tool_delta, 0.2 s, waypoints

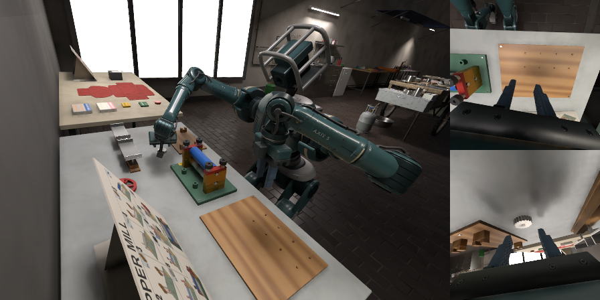R -243 481 880, -23 71 67, -94 0 -33, 54. L 151 349 497, 1 100 0, 38 0 -93, 38. Base. Camera 522, 5 48 88, 99 -11 0

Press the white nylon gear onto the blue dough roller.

R507500519 L500500500 B500500500
